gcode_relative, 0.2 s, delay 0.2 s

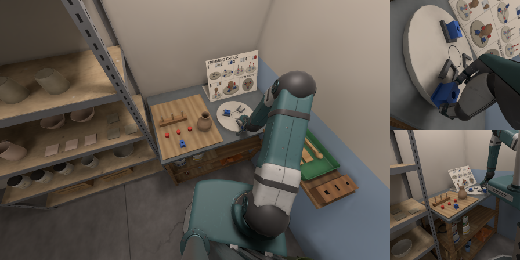R 593 -58 52, 12 -33 -93, 94 33 0, 23, tips 16 20 124, 16 70 125, 6 45 63. Camera 8 185 869, 52 9 -85, 17 -99 0

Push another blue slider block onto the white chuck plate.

G91 G1 X-0.2 Y0.7 Z-0.2 A-2.4 B-1.4 C2.6 S7.3
